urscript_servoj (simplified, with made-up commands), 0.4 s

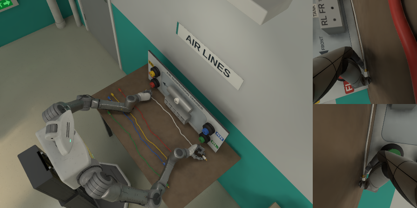R joints 27 32 -42 71 -28 -46 20, 750 -376 791, 42 -74 -53, 88 48 2, 12, tips 15 29 134, 16 67 138, 7 47 80, -11 44 71. L joints 27 31 -48 74 -29 -42 19, 751 292 791, 57 64 -52, -75 66 -2, 13, tips 15 -28 134, 16 -67 138, 6 -47 80, -11 -43 71. Torso joints 760. Base. Camera 131 -603 2493, 31 39 -87, 80 -61 1
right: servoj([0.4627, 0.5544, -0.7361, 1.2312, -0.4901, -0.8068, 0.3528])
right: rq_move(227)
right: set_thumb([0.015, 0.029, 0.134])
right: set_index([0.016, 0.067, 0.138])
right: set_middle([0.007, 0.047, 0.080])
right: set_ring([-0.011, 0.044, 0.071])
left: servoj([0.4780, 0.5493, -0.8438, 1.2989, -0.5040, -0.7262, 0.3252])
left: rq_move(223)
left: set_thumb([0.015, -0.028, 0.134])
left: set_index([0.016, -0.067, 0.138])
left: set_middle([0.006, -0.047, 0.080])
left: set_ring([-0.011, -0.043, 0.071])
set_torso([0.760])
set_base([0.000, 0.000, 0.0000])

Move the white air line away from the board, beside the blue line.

right: servoj([0.4451, 0.5816, -0.7342, 1.3233, -0.4245, -0.8693, 0.2913])
right: rq_move(255)
right: set_thumb([0.021, 0.074, 0.113])
right: set_index([0.028, 0.015, 0.106])
right: set_middle([0.007, 0.047, 0.077])
right: set_ring([-0.011, 0.044, 0.068])
left: servoj([0.4685, 0.5812, -0.8539, 1.3868, -0.4312, -0.7891, 0.2682])
left: rq_move(255)
left: set_thumb([0.020, -0.071, 0.115])
left: set_index([0.027, -0.017, 0.109])
left: set_middle([0.006, -0.047, 0.076])
left: set_ring([-0.011, -0.043, 0.068])
set_torso([0.758])
set_base([0.000, 0.000, 0.0002])
